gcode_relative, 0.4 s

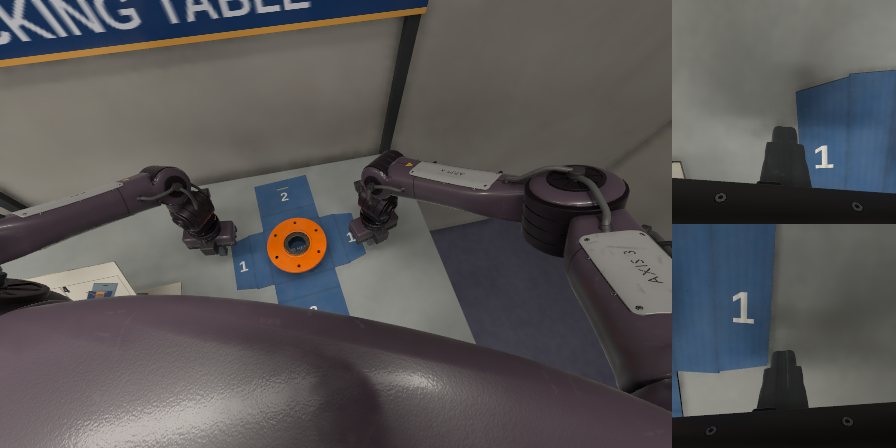R 466 -10 39, 2 -2 -100, 62 -79 3, 0. L 356 370 40, -2 3 -100, 31 -95 -4, 0. Base. Head 12 62. Camera 116 15 772, 46 9 -88, 20 -98 0

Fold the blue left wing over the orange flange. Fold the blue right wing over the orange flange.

T1 G91 G1 X1.8 Y2.7 Z-24.8
T2 G91 G1 X1.4 Y0.8 Z-26.9 A0.0 B-0.2 C0.2 S0.0
